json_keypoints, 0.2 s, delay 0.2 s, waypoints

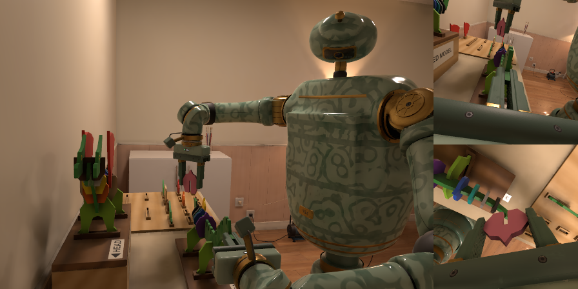R 420 -228 185, 0 0 -100, 54 -84 0, 57. L 462 144 161, -17 -98 1, -98 17 0, 6. Base. Camera 745 693 428, -40 -91 -12, -92 40 4
{"right": {"points": [420.0, -228.2, 304.7, 398.7, -195.8, 184.8, 440.4, -260.5, 184.6]}, "left": {"points": [483.1, 262.0, 159.1, 449.6, 146.1, 160.5, 474.8, 141.7, 160.6]}, "base": [0.0, 0.0, 0.000]}

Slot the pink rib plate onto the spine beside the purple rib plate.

{"right": {"points": [427.8, -169.7, 309.3, 402.0, -148.1, 189.3, 453.3, -191.1, 189.3]}, "left": {"points": [482.9, 262.0, 158.6, 452.2, 145.6, 160.2, 471.9, 142.1, 160.3]}, "base": [0.0, -0.1, 0.000]}
